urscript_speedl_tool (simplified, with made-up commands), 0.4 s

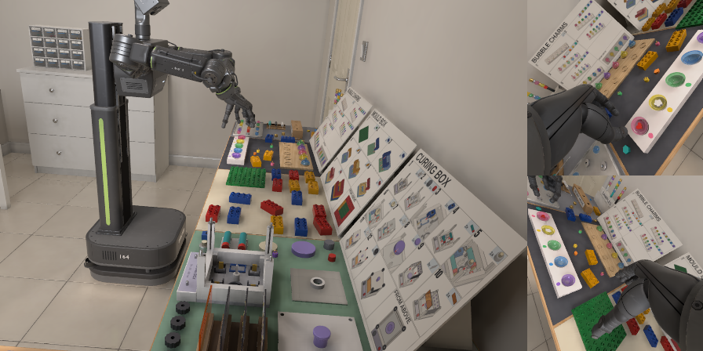R -66 348 1353, 0 100 0, 88 0 47, 81, tips 13 -10 103, 18 89 104, 3 90 105, -11 90 102, -24 88 86. L -56 422 1699, 1 100 -1, -95 1 30, 13, tips 12 -21 105, 13 -57 105, 6 -36 62, -8 -34 55, -18 -33 50. Base. Camera 515, 3 36 93, 100 -8 0

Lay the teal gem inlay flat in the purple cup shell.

right: speedl(in_tool([0.000, 0.000, 0.000, 0.00, 0.00, 0.00]), a=5)
right: rq_move(0)
right: set_thumb([0.000, 0.000, 0.000])
right: set_index([0.000, 0.000, 0.000])
right: set_middle([0.000, 0.000, 0.000])
right: set_ring([0.000, 0.000, 0.000])
right: set_little([0.000, 0.000, 0.000])
left: speedl(in_tool([-0.063, 0.014, 0.033, 0.00, -0.02, -0.07]), a=5)
left: rq_move(215)
left: set_thumb([0.000, 0.000, 0.000])
left: set_index([0.000, 0.000, 0.000])
left: set_middle([0.000, 0.000, 0.000])
left: set_ring([0.000, 0.000, 0.000])
left: set_little([0.000, 0.000, 0.000])
set_base([0.000, 0.000, 0.000])
